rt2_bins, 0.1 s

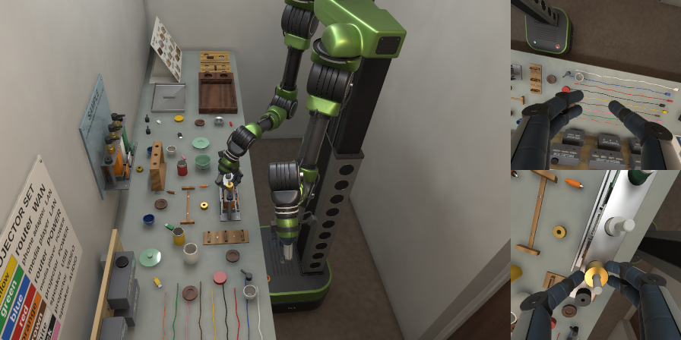R 371 111 161, -4 -3 -100, -89 -45 5, 29, tips 0 -25 145, 12 22 146, -12 22 146. L 266 618 415, 0 0 -100, -9 100 0, 36, tips 0 27 145, 12 -26 147, -12 -26 147. Base. Camera 465 1187 1288, -13 -71 -69, -99 12 7

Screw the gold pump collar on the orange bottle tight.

0 128 128 128 127 128 98 229 128 130 128 128 126 128 128 127 128 128 128 128 128 128 128 183 128 128 128 128 128 128 128 128 128 128 128 128
